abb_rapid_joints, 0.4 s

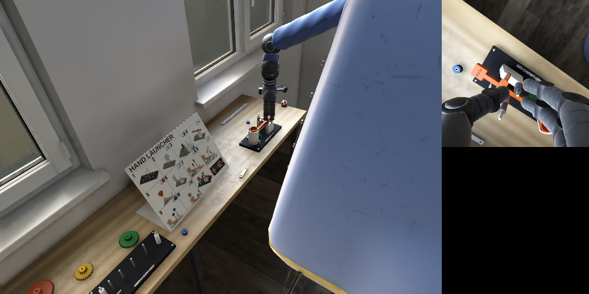R joints 72 76 -100 95 -61 -11 -13, 610 -674 890, 4 -5 -100, -51 86 -6, 19, tips 0 -21 177, 15 21 178, -15 20 178. Torso joints 911. Base. Camera 8 454 1701, 50 -61 -62, -81 -58 -8
MoveAbsJ [71.7,75.5,-100.4,94.9,-60.9,-10.6,-12.8], vmax, fine, tool0;
g_MoveTo 19.0;
Set_thumb [0.0,-20.9,176.7];
Set_index [15.2,20.7,178.3];
Set_middle [-15.2,20.4,178.1];
Set_torso [910.6];
Set_base [0.0,0.0,0.0];

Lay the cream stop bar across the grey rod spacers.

MoveAbsJ [73.8,76.0,-101.7,96.0,-61.9,-10.3,-12.0], vmax, fine, tool0;
g_MoveTo 18.8;
Set_thumb [0.0,-20.6,176.1];
Set_index [15.2,19.6,178.2];
Set_middle [-15.2,20.6,178.0];
